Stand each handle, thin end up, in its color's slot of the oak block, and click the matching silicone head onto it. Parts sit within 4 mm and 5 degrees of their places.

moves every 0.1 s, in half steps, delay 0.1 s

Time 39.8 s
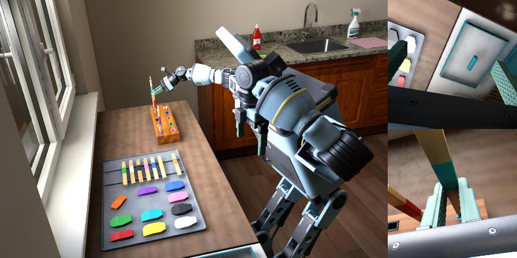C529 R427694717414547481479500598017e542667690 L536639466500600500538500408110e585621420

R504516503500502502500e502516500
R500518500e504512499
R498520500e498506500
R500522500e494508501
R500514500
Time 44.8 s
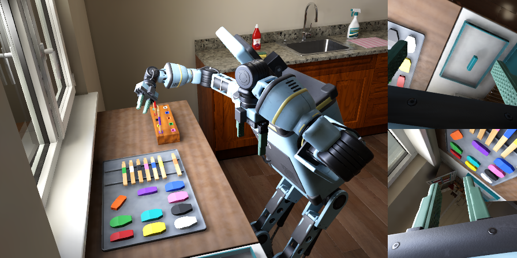C529 R429672608482550415563572529030e512660679 L536639466500600500538500408110e585621420

R477580426531522449500
R483586427535522452500
R489596428536520454500
R494594431535518458500
R499596434533516462500
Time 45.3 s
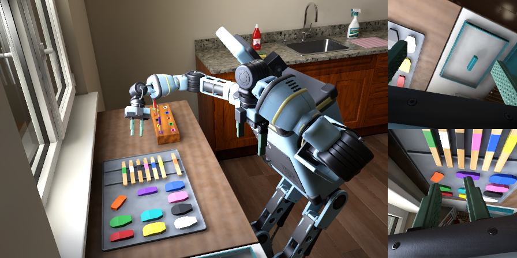C529 R424695587497578438592527529030e494658663 L536639466500600500538500408110e585621420

R504592440529514467500
R506580450521510476500e459506434
R505560466510506490500
R504536480
R504516493500500500500
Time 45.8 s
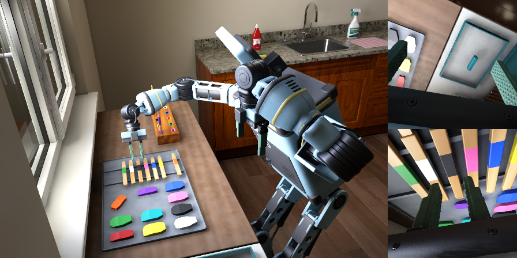C529 R425716574510588454597501523030e481660646 L536639466500600500538500408110e585621420

hold
hold
hold
R500506490500500500494
R502514482
R502518480
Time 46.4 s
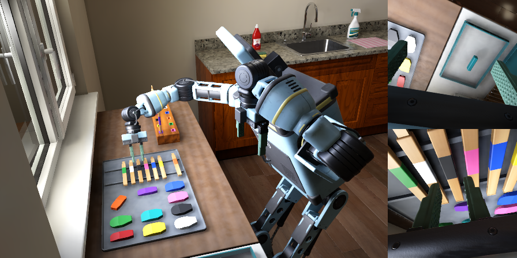C529 R425717573510588454597501523027e481661645 L536639466500600500538500408110e585621420

R504518482
R504524482
R504530482
R503528486
R502522490
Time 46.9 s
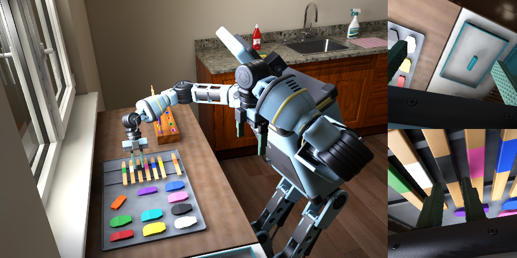C529 R426723568510588454597501523024e480664641 L536639466500600500538500408110e585621420

R502514492
R501508494
R500504498
R500502500
hold
